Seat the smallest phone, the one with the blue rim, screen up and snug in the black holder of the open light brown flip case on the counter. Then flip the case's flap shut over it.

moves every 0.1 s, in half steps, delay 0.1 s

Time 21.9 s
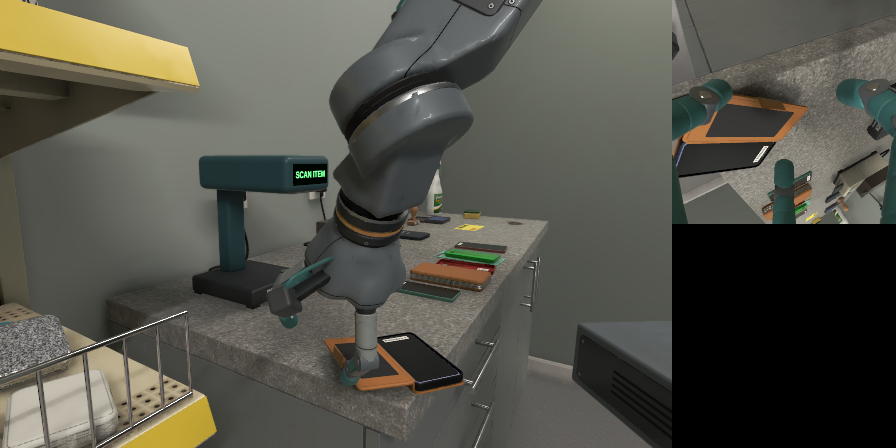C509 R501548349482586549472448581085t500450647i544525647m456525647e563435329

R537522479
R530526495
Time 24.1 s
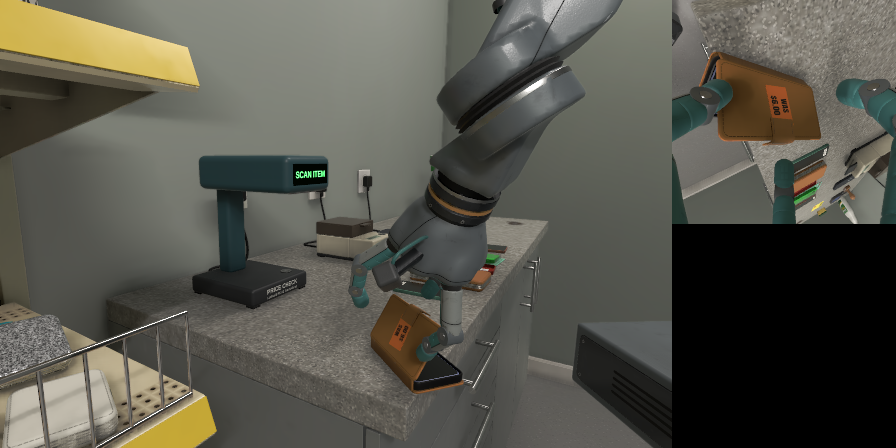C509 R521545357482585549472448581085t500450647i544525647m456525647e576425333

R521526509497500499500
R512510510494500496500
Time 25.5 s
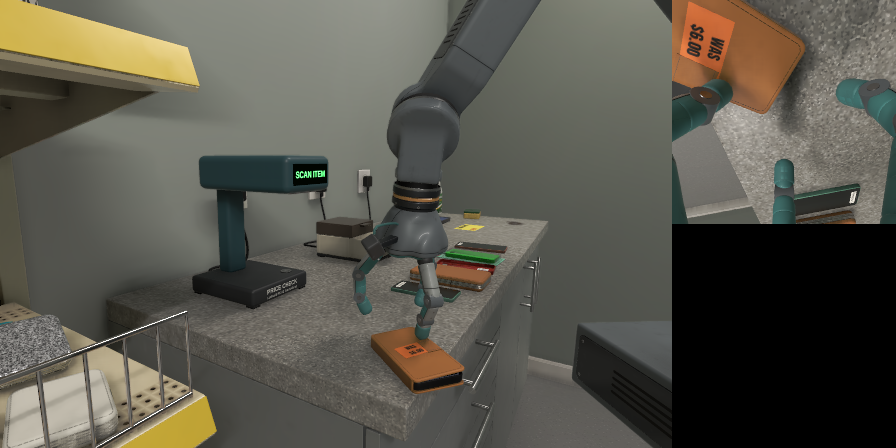C509 R523554381495599513467486593084t500451646i544525647m456525647e572429359

R503528501
R503530501t500498501
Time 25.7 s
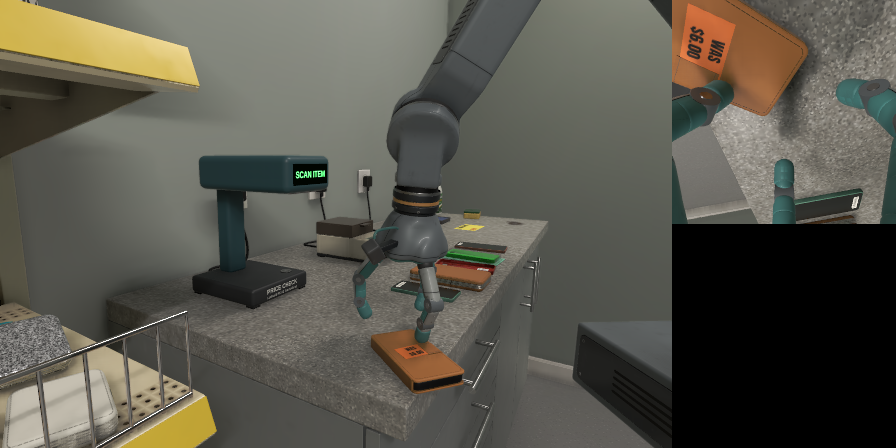C509 R523555381495599511467488594083t500452645i544525647m456525647e571429359

R501532504
Rt500496502
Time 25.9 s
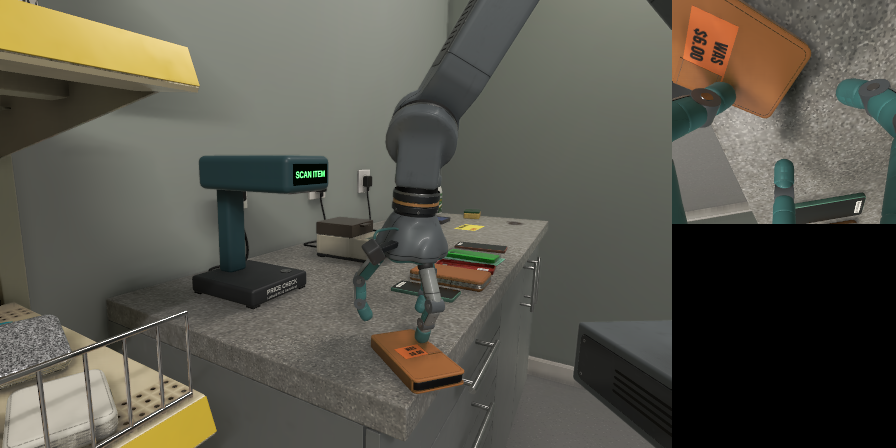C509 R523555380496600509467490594082t500454645i544525647m456525647e571430360

R500526506509502501500t500494503
R499510509t500493503
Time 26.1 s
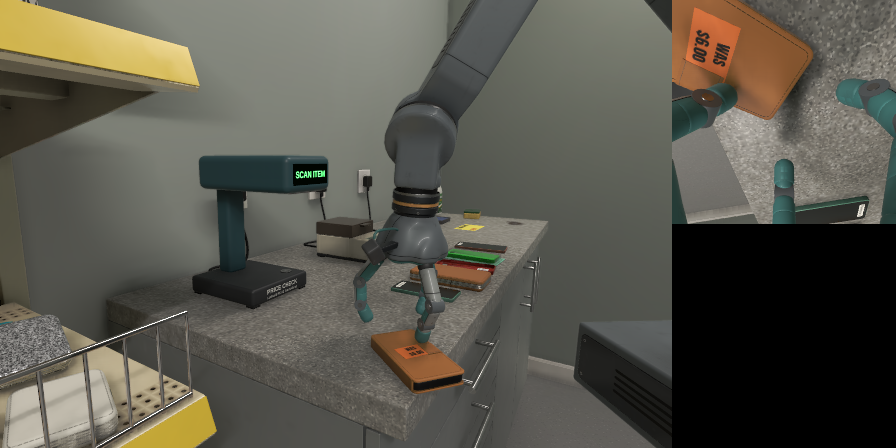C509 R524555380496600508469491595082t500455645i544525647m456525647e571430360

R496494512t500492504
R496478512t500491503
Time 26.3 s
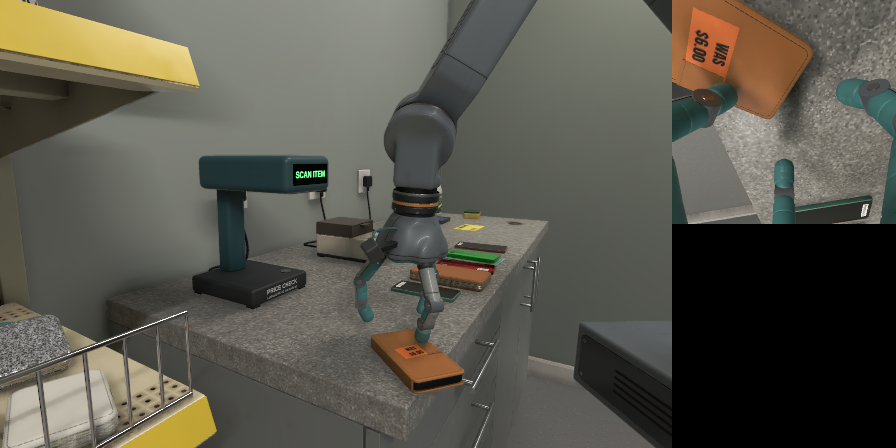C509 R523554381496600509467490594084t500451647i544525647m456525647e571430360

R500462506t500493502
R503438492
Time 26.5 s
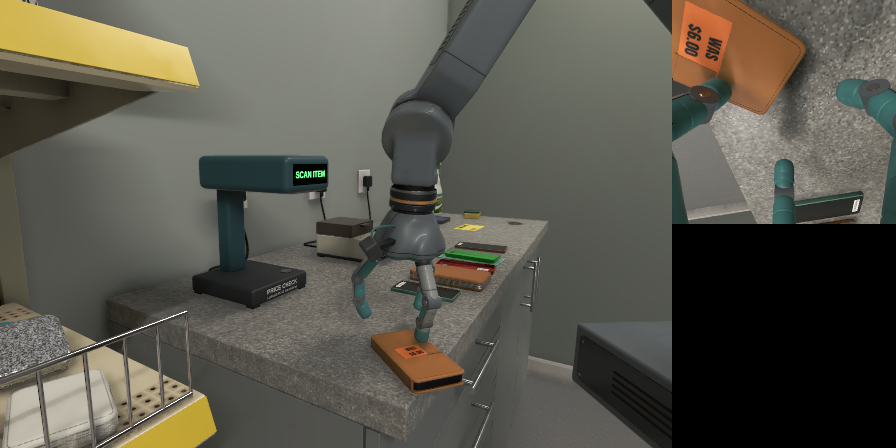C509 R523552382496599512467488594087t500446648i544525647m456525647e572429359

R508414476t500502499
R512398453t500504499
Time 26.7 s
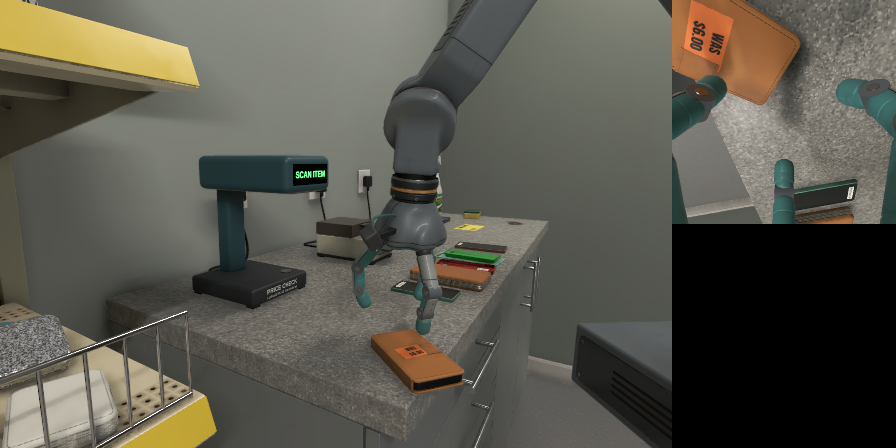C509 R523547381495599513467487594087t500446648i544525647m456525647e576426357

R514394435
R514406430t500502499
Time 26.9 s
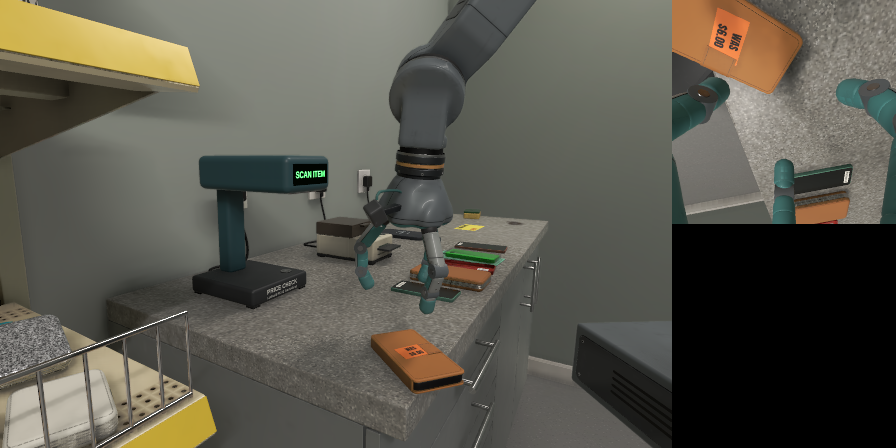C509 R524536374495599513467486593085t500449647i544525647m456525647e582422353

R513426437
R510454458
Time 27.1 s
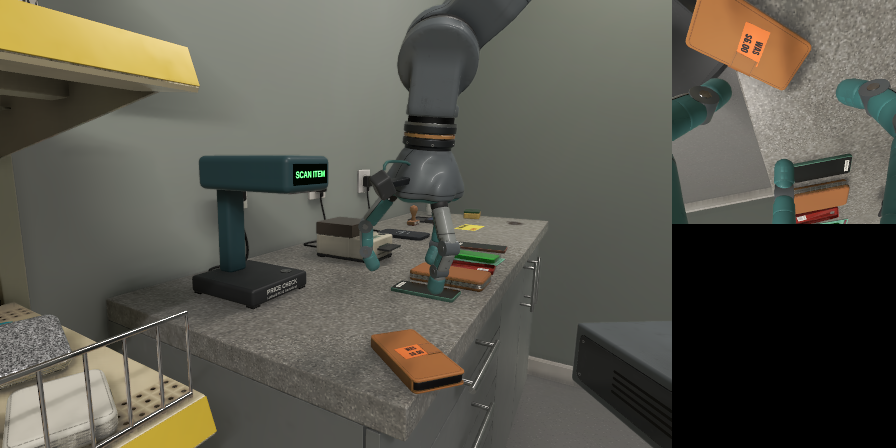C509 R525532370495599514467486593085t500450647i544525647m456525647e588419349

R507476478
hold
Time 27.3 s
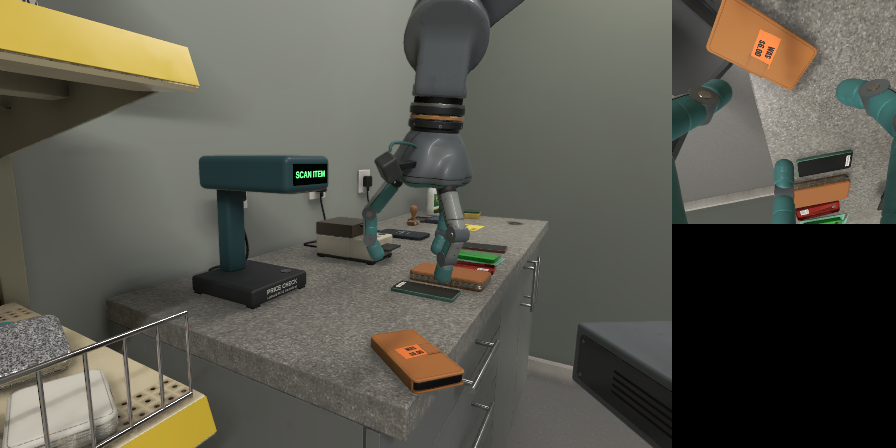C509 R526529368495599514467486593085t500450646i544525647m456525647e590418348

hold
hold
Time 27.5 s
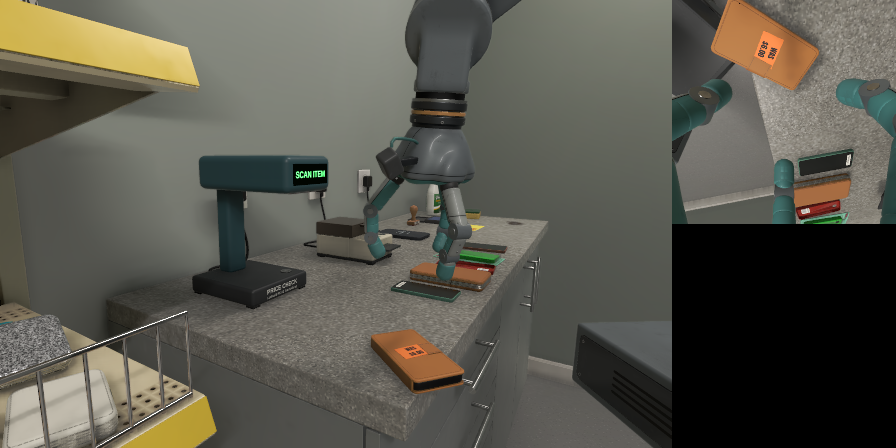C509 R526529368495599513467486593085t500450646i544525647m456525647e590418348

hold
hold
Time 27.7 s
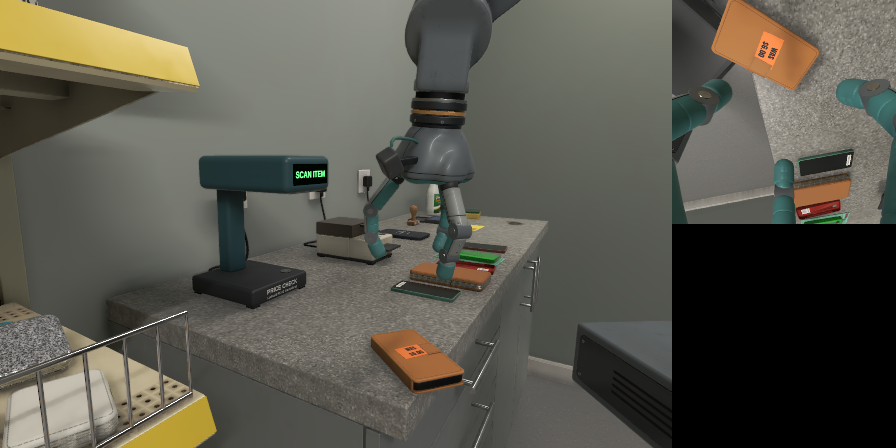C509 R526529368495599513467486593085t500450646i544525647m456525647e590418348

hold
hold
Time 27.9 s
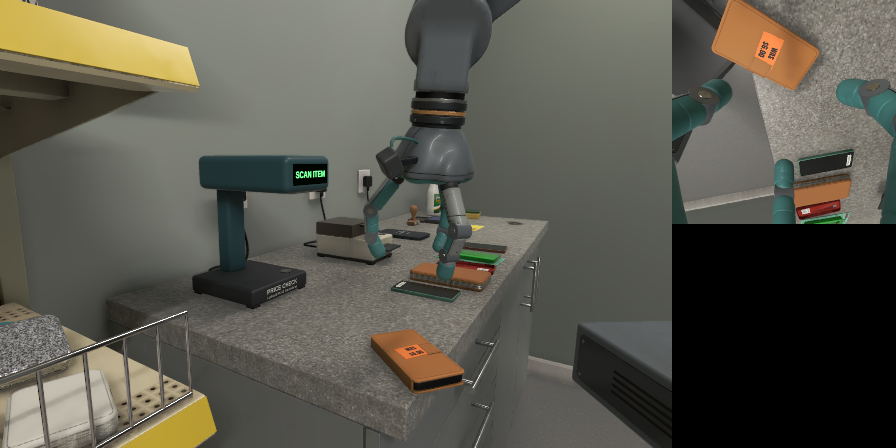C509 R526529368495599513467486594085t500450646i544525647m456525647e590418348

hold
hold
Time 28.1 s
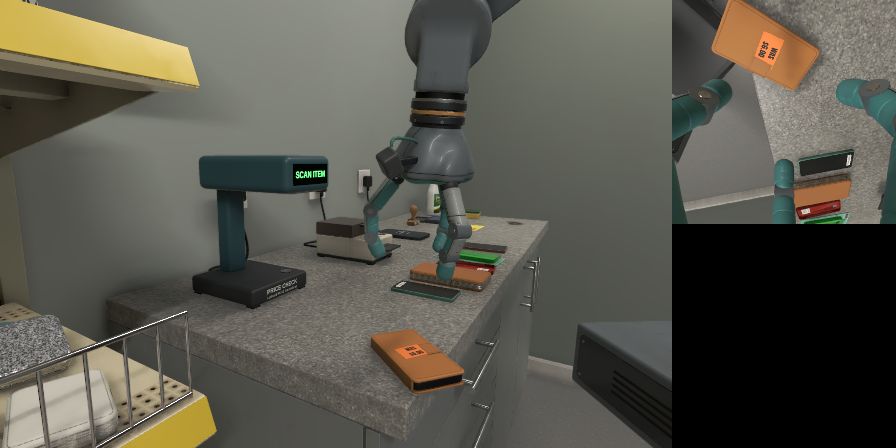C509 R526529368495599513467486594085t500450646i544525647m456525647e590418348

done
